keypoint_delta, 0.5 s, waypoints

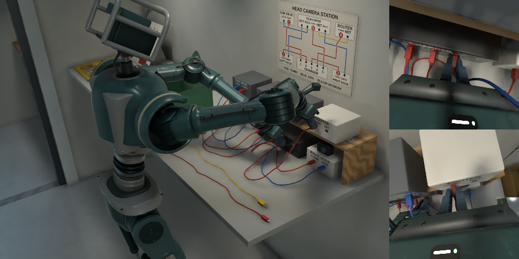R 360 734 1368, 49 82 29, 50 0 -86, 11. L 274 884 1515, 50 82 28, 50 -1 -87, 11. Base. Camera 933, -4 46 88, 100 9 0

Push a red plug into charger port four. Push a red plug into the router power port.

R499500500494500511508500485 L499499499506500489491500515 B500500500
